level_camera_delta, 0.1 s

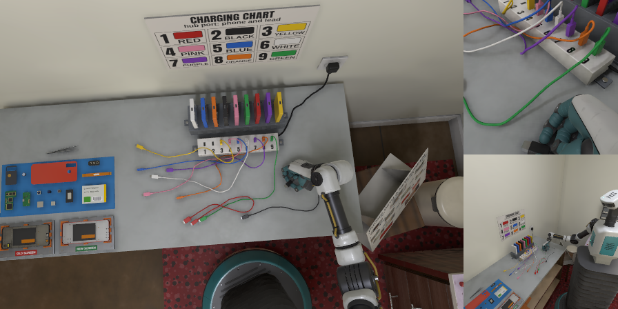R 194 1267 108, -25 84 -47, -58 26 77, 4, tips 18 33 106, 18 61 108, 7 43 74, -10 40 66, -21 39 59. Base. Camera 2091, -1 99 17, 100 1 0

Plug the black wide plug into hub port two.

R501503498507500506499t501500501i500499500m500500500r500500500l501500500 B500500500
